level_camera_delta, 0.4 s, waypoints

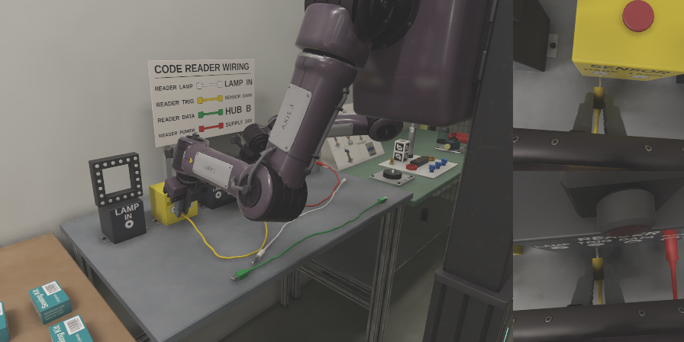R -57 423 1028, -28 91 30, 73 0 68, 12. L -209 422 886, -27 91 30, 73 -1 68, 12. Base. Camera 476, 0 32 95, 100 0 0

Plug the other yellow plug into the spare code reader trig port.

R490500510500500500488 L491499511500500501488 B500500500
